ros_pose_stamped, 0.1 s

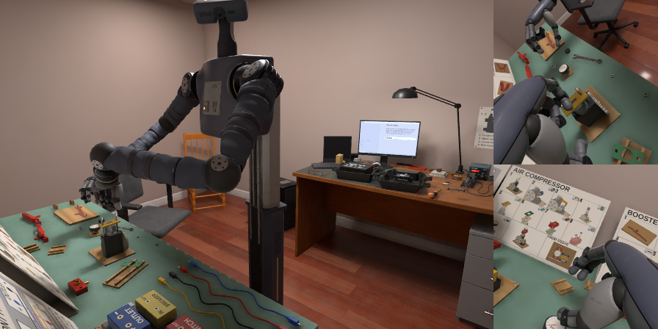R 499 -280 983, 29 51 -81, 83 29 47, 46, tips 15 16 124, 24 77 126, 7 77 126, -10 40 66, -21 39 60. L 475 28 1034, -8 0 -100, 1 100 0, 26, tips 16 -18 107, 16 -75 107, 6 -43 74, -10 -40 66, -21 -39 59. Base. Camera 637 977 1383, -54 -81 -23, -83 56 -2
right_pose: {position: {x: 0.4986, y: -0.2802, z: 0.9829}, orientation: {x: -0.511, y: -0.803, z: -0.307, w: 0.017}}
right_gripper: {position: 0.0460}
right_thumb: {thumb_x: 0.0152, thumb_y: 0.0161, thumb_z: 0.1245}
right_index: {index_x: 0.0240, index_y: 0.0772, index_z: 0.1257}
right_middle: {middle_x: 0.0066, middle_y: 0.0771, middle_z: 0.1255}
right_ring: {ring_x: -0.0097, ring_y: 0.0398, ring_z: 0.0661}
right_little: {little_x: -0.0212, little_y: 0.0388, little_z: 0.0596}
left_pose: {position: {x: 0.4745, y: 0.0278, z: 1.0341}, orientation: {x: -0.007, y: -0.999, z: 0.000, w: 0.039}}
left_gripper: {position: 0.0261}
left_thumb: {thumb_x: 0.0160, thumb_y: -0.0180, thumb_z: 0.1068}
left_index: {index_x: 0.0163, index_y: -0.0747, index_z: 0.1072}
left_middle: {middle_x: 0.0064, middle_y: -0.0435, middle_z: 0.0741}
left_ring: {ring_x: -0.0098, ring_y: -0.0402, ring_z: 0.0660}
left_little: {little_x: -0.0215, little_y: -0.0386, little_z: 0.0592}
base: {forward: 0.0000, left: 0.0000, turn_left: 0.000}

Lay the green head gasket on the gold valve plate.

right_pose: {position: {x: 0.4985, y: -0.2805, z: 0.9827}, orientation: {x: -0.511, y: -0.803, z: -0.307, w: 0.017}}
right_gripper: {position: 0.0463}
right_thumb: {thumb_x: 0.0151, thumb_y: 0.0162, thumb_z: 0.1245}
right_index: {index_x: 0.0240, index_y: 0.0770, index_z: 0.1257}
right_middle: {middle_x: 0.0066, middle_y: 0.0779, middle_z: 0.1254}
right_ring: {ring_x: -0.0098, ring_y: 0.0398, ring_z: 0.0661}
right_little: {little_x: -0.0210, little_y: 0.0388, little_z: 0.0596}
left_pose: {position: {x: 0.4731, y: 0.0388, z: 0.9960}, orientation: {x: -0.163, y: -0.986, z: -0.002, w: 0.021}}
left_gripper: {position: 0.0266}
left_thumb: {thumb_x: 0.0160, thumb_y: -0.0180, thumb_z: 0.1064}
left_index: {index_x: 0.0157, index_y: -0.0753, index_z: 0.1072}
left_middle: {middle_x: 0.0064, middle_y: -0.0435, middle_z: 0.0745}
left_ring: {ring_x: -0.0098, ring_y: -0.0401, ring_z: 0.0662}
left_little: {little_x: -0.0213, little_y: -0.0386, little_z: 0.0592}
